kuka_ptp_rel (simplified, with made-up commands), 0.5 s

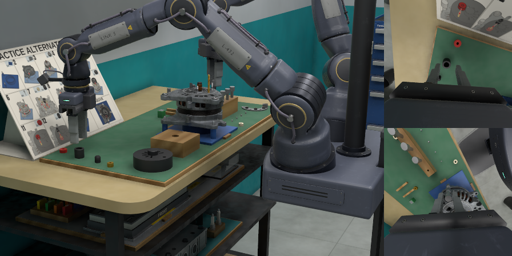R joints -24 24 6 101 -22 67 159, 407 -66 152, 0 0 -100, -88 48 0, 22. L joints 3 46 -16 62 -9 68 1, 590 348 67, 0 0 -100, 20 -98 0, 38. Torso joints 498. Base. Camera -387 1596 547, 44 -85 -28, -89 -46 1

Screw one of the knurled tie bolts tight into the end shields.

R: PTP_REL {A1 8.11, A2 0.90, A3 10.60, A4 -0.14, A5 -4.26, A6 1.69, A7 -55.75}
